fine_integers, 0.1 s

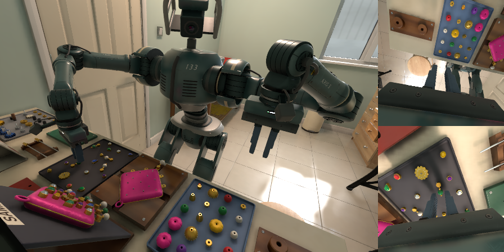R 483 -159 34, -1 0 -100, -18 -98 0, 20. L 333 385 210, -1 -1 -100, 7 -100 1, 20. Base. Camera 740 411 451, -78 -43 -46, -51 86 7
48258,-15858,3430,31285,-2862,-82,2000,33321,38468,21040,31292,1038,-95,2000,0,0,0

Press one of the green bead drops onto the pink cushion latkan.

48187,-15920,3427,31285,-2867,-82,2000,33323,38462,21030,31291,1037,-92,2000,-17,-23,0
